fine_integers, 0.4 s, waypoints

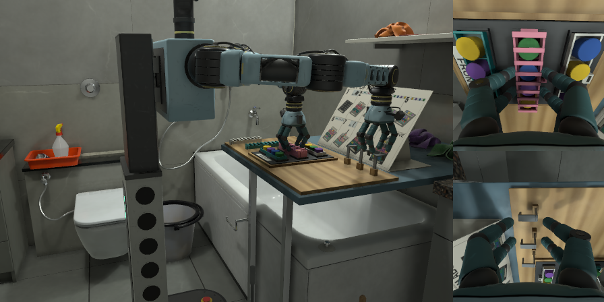R 600 -251 99, 0 0 -100, -100 0 0, 44, tips 19 -30 131, 19 30 131, -19 30 131, -19 -30 131. L 449 5 54, 0 -1 -100, 100 1 0, 32, tips 18 24 130, 19 -24 130, -19 -25 130, -19 24 130. Base. Camera -218 -1133 380, 33 91 -26, 94 -34 0
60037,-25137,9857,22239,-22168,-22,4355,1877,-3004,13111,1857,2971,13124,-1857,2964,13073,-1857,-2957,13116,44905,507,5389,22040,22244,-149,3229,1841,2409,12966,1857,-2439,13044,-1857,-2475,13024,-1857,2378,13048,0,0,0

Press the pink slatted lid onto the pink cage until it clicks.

60216,-25162,9783,22230,-22159,-25,4388,1877,-2966,13118,1857,3003,13129,-1857,2937,13089,-1857,-2934,13091,44976,561,5222,22065,22261,-131,4528,1840,3162,13026,1857,-3234,13060,-1857,-3165,13043,-1857,3253,13054,18,11,-5
